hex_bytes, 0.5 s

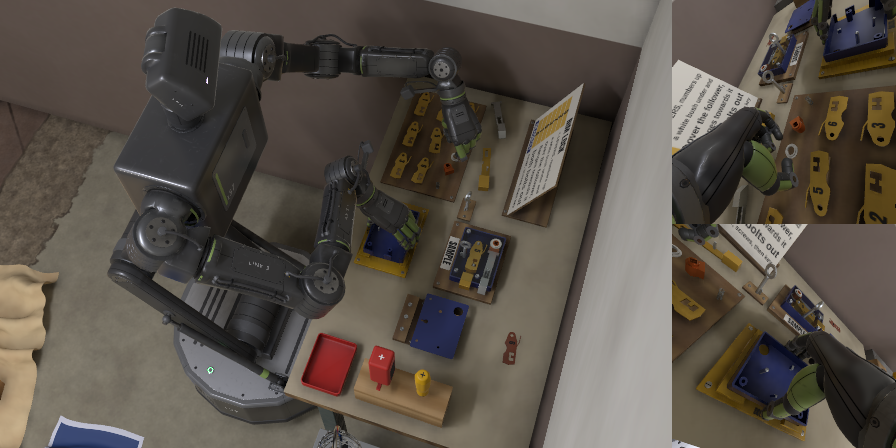R 2 1722 896, -2 100 -6, 94 0 -34, 91, tips 15 -6 125, 21 101 125, 4 101 125, -12 101 122, -28 95 106. L 159 1723 1106, 0 100 0, -35 0 94, 17, tips 17 -24 106, 17 -70 108, 6 -43 74, -10 -40 66, -22 -39 60. Base. Camera 1755, -6 88 47, 100 7 0

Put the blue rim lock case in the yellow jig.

8007FD8438077F880233A8047128048028887FD7FE84A8058008217FC800800800800800800800800800D18800800800800800800800800800800800800800800800800800800
